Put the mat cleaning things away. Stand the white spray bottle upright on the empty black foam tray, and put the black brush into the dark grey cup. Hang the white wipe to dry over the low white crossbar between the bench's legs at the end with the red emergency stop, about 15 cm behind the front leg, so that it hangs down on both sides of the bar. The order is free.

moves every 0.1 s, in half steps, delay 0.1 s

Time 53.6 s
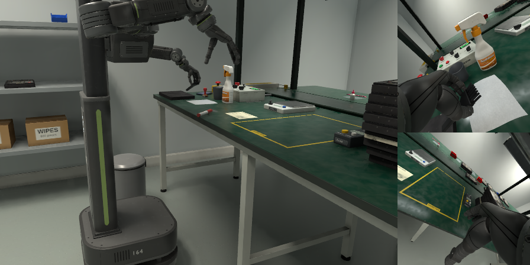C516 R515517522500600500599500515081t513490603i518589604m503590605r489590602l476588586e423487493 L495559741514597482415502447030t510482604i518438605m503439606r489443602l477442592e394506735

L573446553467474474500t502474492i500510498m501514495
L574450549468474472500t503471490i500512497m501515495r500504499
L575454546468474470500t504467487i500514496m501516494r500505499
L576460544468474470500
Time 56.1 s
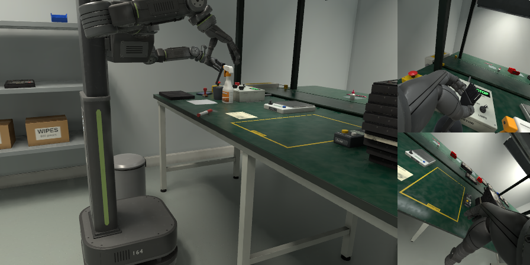C516 R515517522500600500599500515081t513490603i518589604m503590605r489590602l476588586e423487493 L536537762570556456447500415030t512482604i517438605m504439606r490444602l477442592e425517728

L503562497
L504578495
L506586496
L506588494t501474492
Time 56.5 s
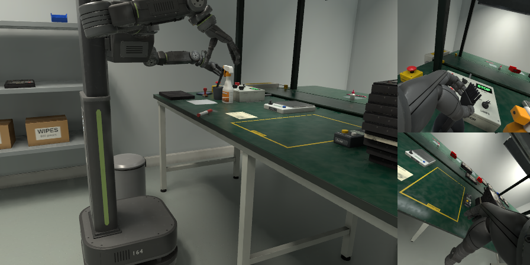C516 R515517522500600500599500515081t513490603i518589604m503590605r489590602l476588586e423487493 L537546762570556456447500415030t512482604i517438605m504439606r490444602l477442592e427520726

L506580496t502471490i500511498m500514494
L504570495t501476493i500509498m500511496
L501546496t500492499i500503500m500504499r500501500
Lt500501500i500499500m501500500r500499500l500499500
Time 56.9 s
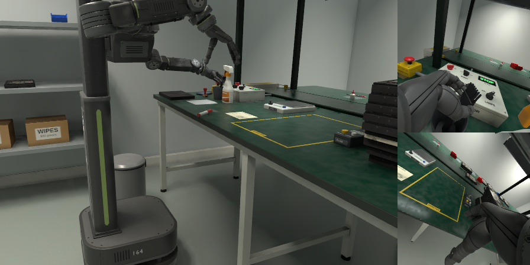C516 R515517522500600500599500515081t513490603i518589604m503590605r489590602l476588586e423487493 L538558761570556456447500415030t512482604i517438605m503439606r489444602l477442592e431524722

L498510499t500501500m501499500r500498500l500498500
Lt500502500i500498500m500498500r500497500l500497500
Lt500502500i500497500m500498500r500497500l500497500
Lt500505500i500495500m500495500r500494500l500494500
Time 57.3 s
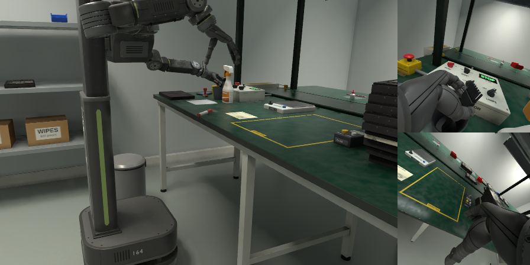C516 R515517522500600500599500515081t513490603i518589604m503590605r489590602l476588586e423487493 L538561761570556456447500415035t512485605i518436605m504437606r489441602l477440592e433525720

Lt500504500m500496500r500492500l500493500
Li500499500l500494500
Li500501500
L498498499m500500499
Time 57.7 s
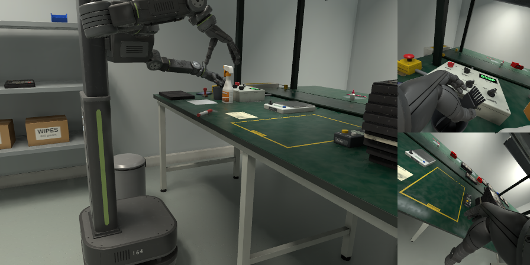C516 R515517522500600500599500515081t513490603i518589604m503590605r489590602l476588586e423487493 L538561761570556456447500415043t512489605i518433605m504433606r489433602l477432592e433525720

hold
Lt500499500
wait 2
L489472500
L482444502e460482530
L473408497505504504500
L471384492511510512500
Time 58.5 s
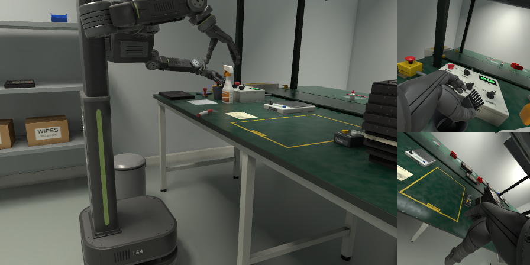C516 R515517522500600500599500515081t513490603i518589604m503590605r489590602l476588586e423487493 L537556761570557457447500415042t512488605i518433605m504433605r489433602l477432592e431524722

L479384482519518519500
L488394474524522528500
L499412468529526531500
L506424466530526534500
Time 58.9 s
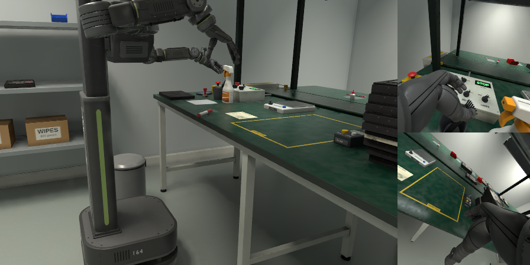C516 R515517522500600500599500515081t513490603i518589604m503590605r489590602l476588586e423487493 L534540759560567457440502420042t512488605i518433605m504433605r489433602l477432592e424516729

L510434465532528535500
L510438465532528535500
L513444462533528533500
L515448458533528533500
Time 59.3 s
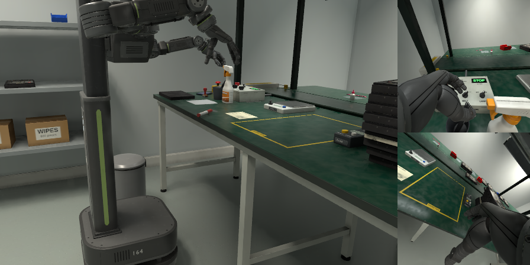C516 R515517522500600500599500515081t513490603i518589604m503590605r489590602l476588586e423487493 L535530754540583463429503430042t512488605i518433605m504433605r489433602l477432592e428509731

L517454453534530531500
L520460450534530531500
L522470442535530527500
L526480437536530525500
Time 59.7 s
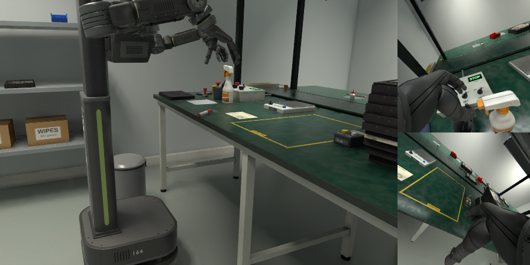C516 R515517522500600500599500515081t513490603i518589604m503590605r489590602l476588586e423487493 L537524747521594474419502442042t512488605i518433605m504433605r489433602l477432592e436502730

L529492430536532523500
L533500425537532521500
L528504432532528518500
L524506443524524515500e535486478
